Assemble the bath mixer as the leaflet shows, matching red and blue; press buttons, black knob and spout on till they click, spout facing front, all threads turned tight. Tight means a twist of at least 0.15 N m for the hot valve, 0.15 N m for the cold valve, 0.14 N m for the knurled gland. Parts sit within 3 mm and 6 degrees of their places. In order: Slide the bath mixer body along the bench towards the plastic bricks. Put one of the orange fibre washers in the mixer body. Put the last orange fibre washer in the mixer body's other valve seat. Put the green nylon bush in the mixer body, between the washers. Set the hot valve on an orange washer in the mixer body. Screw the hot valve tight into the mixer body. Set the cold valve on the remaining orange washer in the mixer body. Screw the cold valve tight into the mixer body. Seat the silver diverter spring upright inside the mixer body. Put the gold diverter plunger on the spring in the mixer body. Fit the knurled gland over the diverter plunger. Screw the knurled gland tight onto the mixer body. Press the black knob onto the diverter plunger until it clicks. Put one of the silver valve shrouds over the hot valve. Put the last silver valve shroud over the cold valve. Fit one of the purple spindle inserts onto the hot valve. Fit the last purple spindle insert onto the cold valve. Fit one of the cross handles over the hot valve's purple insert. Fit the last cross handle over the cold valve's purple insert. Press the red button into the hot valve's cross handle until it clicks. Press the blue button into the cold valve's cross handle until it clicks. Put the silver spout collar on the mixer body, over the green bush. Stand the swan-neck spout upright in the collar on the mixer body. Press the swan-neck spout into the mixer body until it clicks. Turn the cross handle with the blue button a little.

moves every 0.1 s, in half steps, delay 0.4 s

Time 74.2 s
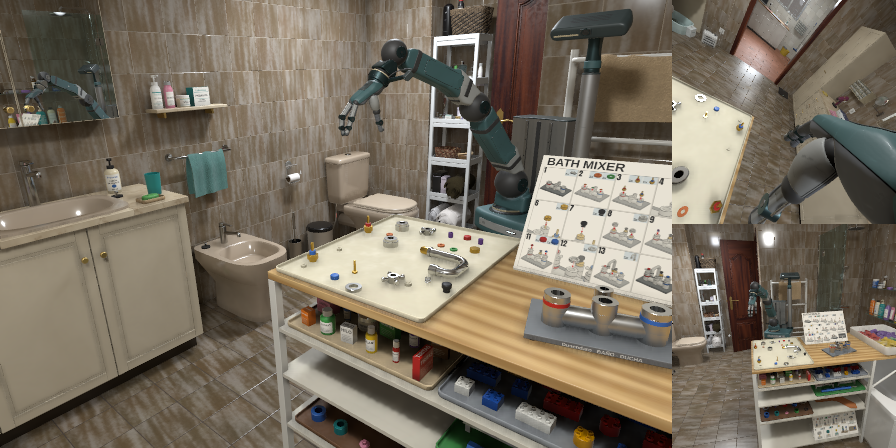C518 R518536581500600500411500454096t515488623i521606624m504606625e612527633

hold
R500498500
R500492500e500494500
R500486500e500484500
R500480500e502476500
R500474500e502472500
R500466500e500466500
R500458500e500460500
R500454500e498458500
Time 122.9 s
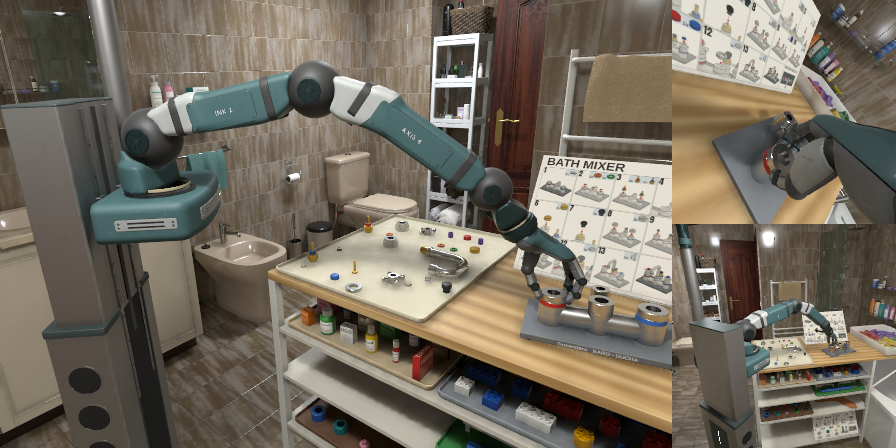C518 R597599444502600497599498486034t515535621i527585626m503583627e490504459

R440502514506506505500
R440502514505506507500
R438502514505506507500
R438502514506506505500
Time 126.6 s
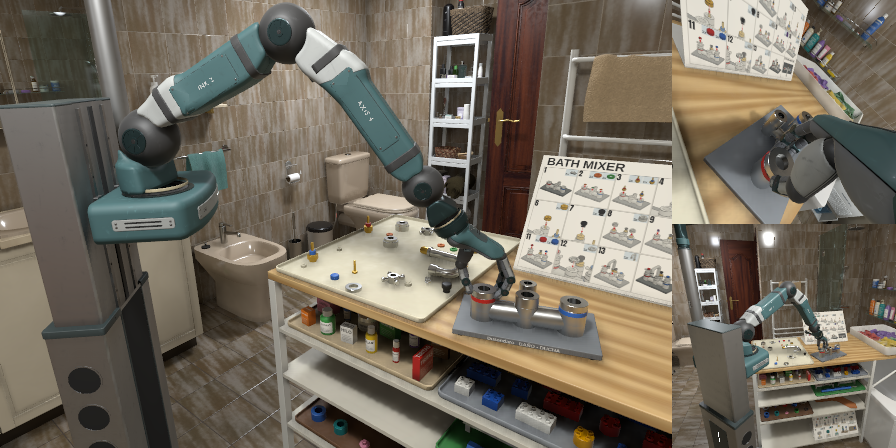C518 R568599450501600506597500475035t511528622i527578626m504578627e481481461

Rt503489502i498501500m502504499
Rt502496501i499497500m501496499
hold
Rt501500500i499498500m500496500
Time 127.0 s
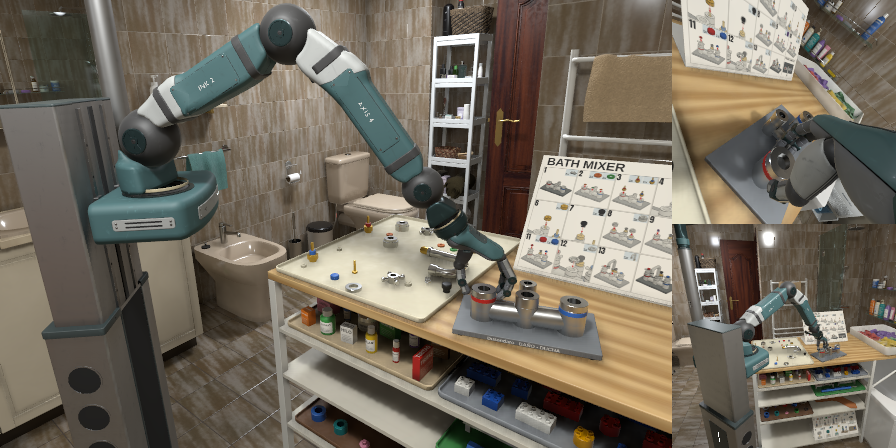C518 R568600450501600506597500475053t512518623i526586626m505586626e481481461

Rt501500500
R500494500
R500474500
R500454500
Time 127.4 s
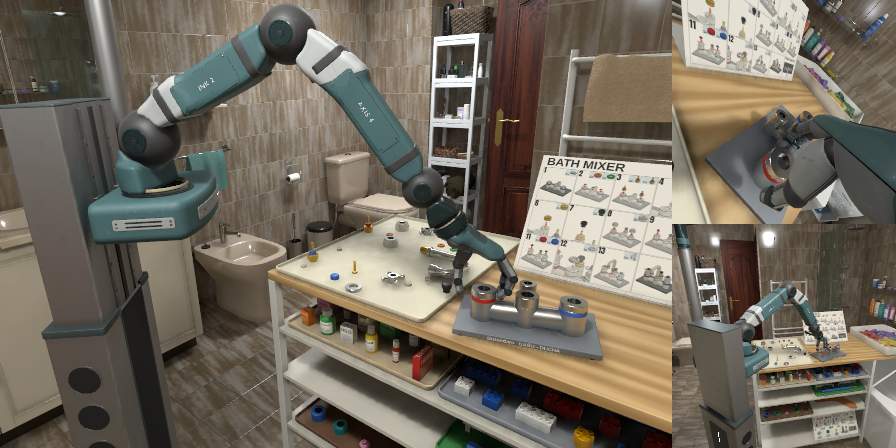C518 R568600450501600506597500475059t514510624i524584625m506584625e481481461

R498442500
R498444500
R500464500
hold
hold
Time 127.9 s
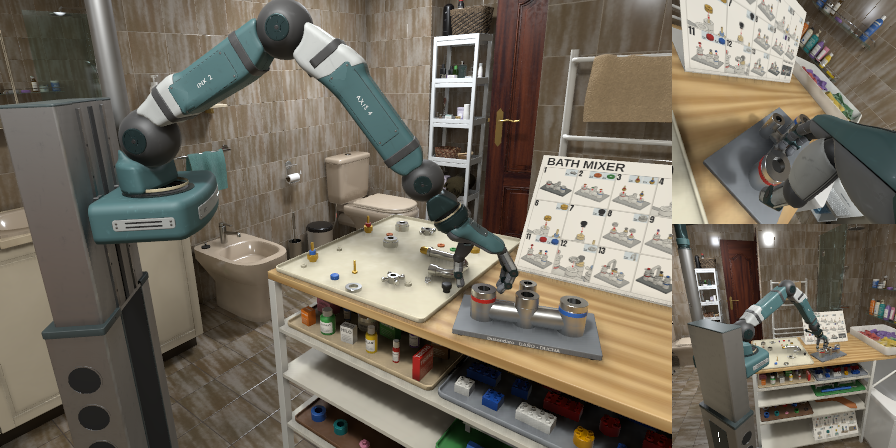C518 R568595450501600506597500475058t515510624i524583625m506584625e479478461

R502500500
hold
hold
hold
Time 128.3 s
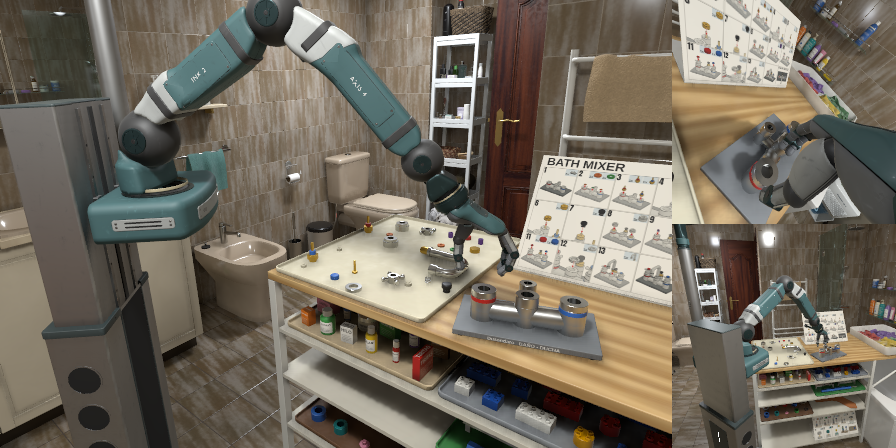C518 R568587450501600506597500475058t515510624i524583625m506584625e476473462

hold
hold
hold
B501500500
B503500500
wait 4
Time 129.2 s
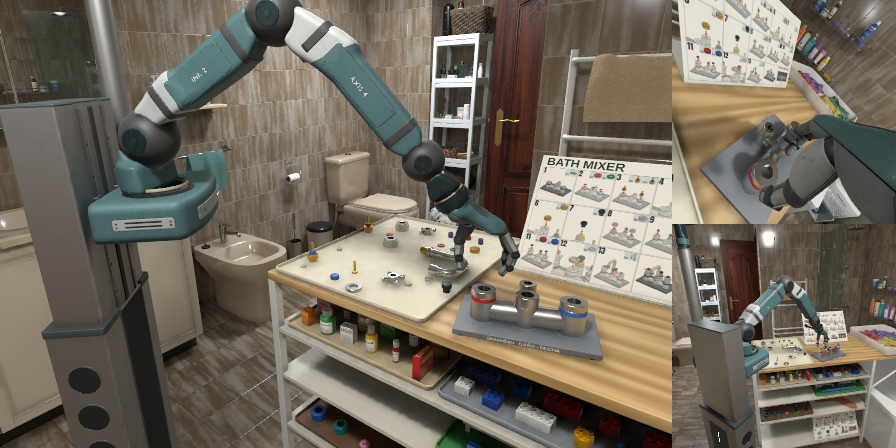C518 R568587450501600506597500475058t515510624i524583625m506584625e476473462

hold
B500500500
hold
hold
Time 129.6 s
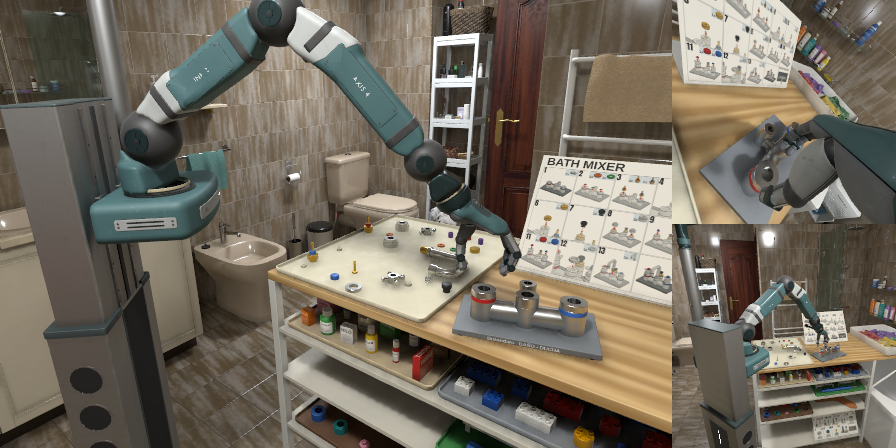C518 R569587450501600506597500475058t515510624i524583625m506584625e477473462

hold
hold
hold
hold
